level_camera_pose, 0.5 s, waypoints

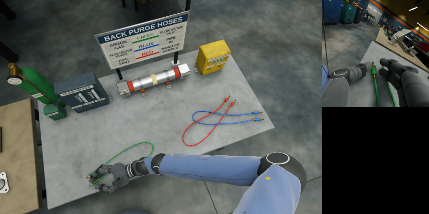R -318 960 7, -91 34 -25, -39 -43 81, 20, tips 0 -22 177, 15 21 178, -15 21 178. Base. Camera 992, -1 92 38, 100 1 0
R421740252409534475461457581020t500500500i500500500m500500500 B500500500

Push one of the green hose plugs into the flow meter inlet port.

R421742252421534449439457566020
